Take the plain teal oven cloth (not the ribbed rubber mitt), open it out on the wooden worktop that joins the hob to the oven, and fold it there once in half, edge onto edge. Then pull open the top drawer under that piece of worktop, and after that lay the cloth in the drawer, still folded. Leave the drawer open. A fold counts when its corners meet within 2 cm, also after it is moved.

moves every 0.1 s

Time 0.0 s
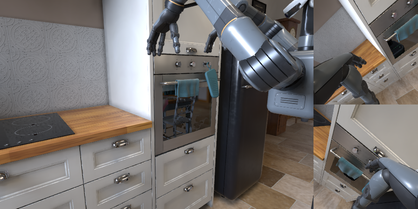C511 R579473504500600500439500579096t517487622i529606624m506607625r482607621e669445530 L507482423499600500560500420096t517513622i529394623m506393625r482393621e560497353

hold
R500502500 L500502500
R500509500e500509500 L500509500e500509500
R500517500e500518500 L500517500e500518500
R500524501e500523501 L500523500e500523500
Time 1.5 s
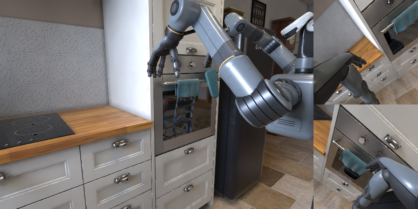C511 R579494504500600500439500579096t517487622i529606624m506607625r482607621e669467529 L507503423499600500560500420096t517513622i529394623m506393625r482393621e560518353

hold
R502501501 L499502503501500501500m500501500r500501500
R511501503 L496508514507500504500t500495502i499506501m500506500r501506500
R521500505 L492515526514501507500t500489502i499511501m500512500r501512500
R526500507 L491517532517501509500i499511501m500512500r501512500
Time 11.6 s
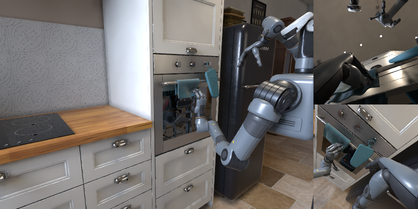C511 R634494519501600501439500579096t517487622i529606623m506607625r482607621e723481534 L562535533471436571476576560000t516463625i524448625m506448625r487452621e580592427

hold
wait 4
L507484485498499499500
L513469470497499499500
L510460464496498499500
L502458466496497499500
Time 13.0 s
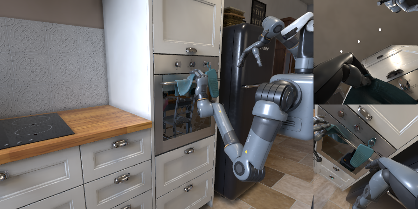C511 R634494519500600501439500579096t517487622i529606623m506607625r482607621e723481534 L551504507461446575475584547000t516463625i524448625m506448625r487452621e587595411

L459484471496496497500
L457489471495495497500e495498487
L457493471495495496500
L456496471494495495500
L455498472493495495500
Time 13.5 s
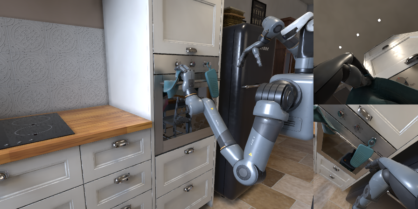C511 R634494519500600501439500579096t517487622i529606623m506607625r482607621e723481534 L528499492452457576477590536000t516464625i524448625m506448625r487452621e585594405

L454500473492495494500
L454502475490495492500
L454504476489495491500
L456505477488496490500t502482494
L459507479487496490500
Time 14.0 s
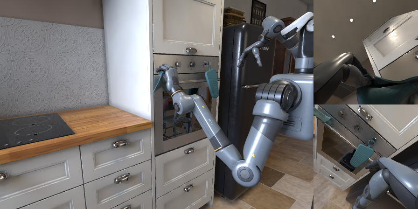C511 R634494519500600501439500579096t517487622i529606623m506607625r482607621e724481534 L503502479441481578490598516000t516464625i524448625m506449625r487452621e581593402

L461508481486496489500
L463510483485496488500
L465511484485497488500
L469511484486497489500e483491495
L471511484486497489500
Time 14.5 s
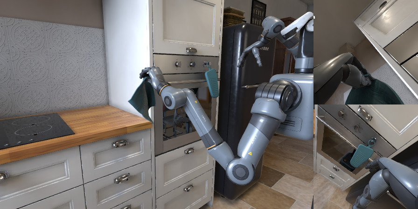C511 R634494519500600501439500579096t517487622i529606623m506607625r482607621e724481534 L484508469436515575510599490000t516464625i524449625m506449625r487452621e573589400

L473511485485498488500
L474511486485498488500
L474512486486498488500
L474514486486499488500
L476514486485500488500
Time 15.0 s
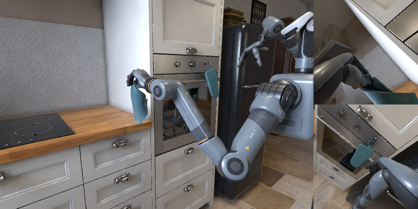C511 R634494519500600501439500579096t517487622i529606623m506607625r482607621e724481534 L470516461441548565533588465000t516464625i524449625m506449625r487452621e562579391

L476515486485500488500
L476516486485500488500
L476517486485500488500
L476517486486500489500
L476519487486501489500
